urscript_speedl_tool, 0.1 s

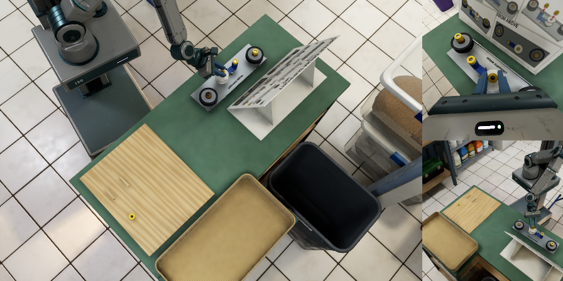R 99 1404 808, 70 71 4, 5 1 -100, 22. Base. Camera 1486, 4 94 34, 100 -4 0

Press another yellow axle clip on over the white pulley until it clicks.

speedl(in_tool([-0.002, -0.002, 0.007, 0.00, 0.00, 0.00]), a=5)
rq_move(253)
set_base([0.000, 0.000, 0.00])
